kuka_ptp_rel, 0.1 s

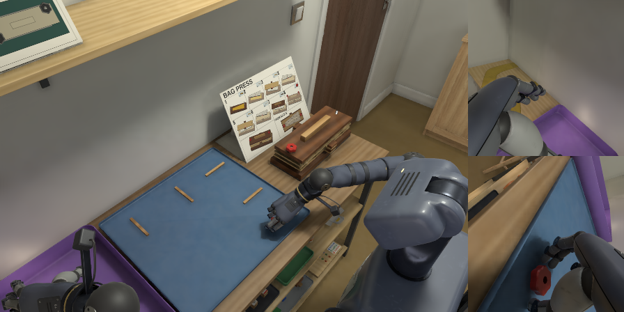R joints 31 65 -48 128 65 -48 -41, 442 -179 23, 45 -4 -89, 8 100 -1, 52, tips 15 14 124, 24 81 125, 6 80 125, -10 40 66, -22 39 60. L joints 92 82 -52 111 62 -82 100, 535 447 421, 69 -33 -65, -48 -87 -7, 96, tips 15 12 123, 21 -106 124, 4 -106 125, -13 -107 122, -28 -104 102. Torso joints 624. Camera 66 488 1029, 47 -56 -68, -77 -64 -1

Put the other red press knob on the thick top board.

R: GRIP(46.2)
R: SET_thumb({thumb_x -0.2, thumb_y 6.6, thumb_z 0.0})
R: SET_index({index_x -0.1, index_y -4.0, index_z 0.0})
R: SET_middle({middle_x 0.0, middle_y -4.1, middle_z 0.0})
